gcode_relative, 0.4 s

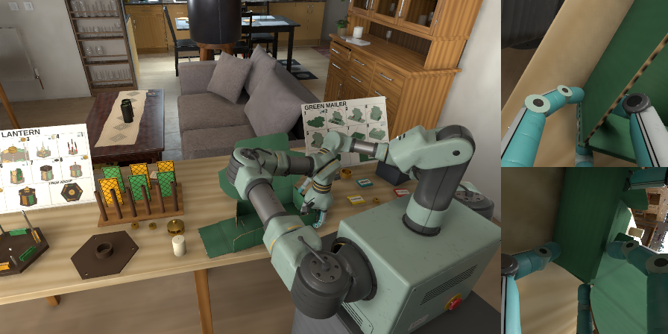R 532 -90 869, -20 78 -59, 29 62 73, 60, tips 0 -39 146, 33 17 147, -33 20 147. L 398 -68 826, 1 3 -100, 59 81 3, 5, tips 0 10 146, 8 -4 145, -10 -7 146. Base. Camera -227 502 1605, 74 -37 -56, -44 -90 1

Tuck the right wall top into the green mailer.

T1 G91 G1 X-6.3 Y0.8 Z-0.4 A0.0 B0.0 C0.0 S62.0
T2 G91 G1 X0.0 Y0.0 Z0.0 A0.0 B0.0 C0.0 S1.1
T2 M100 (index) 0.1 -1.0 0.0
T2 M100 (middle) 0.0 1.6 -0.1
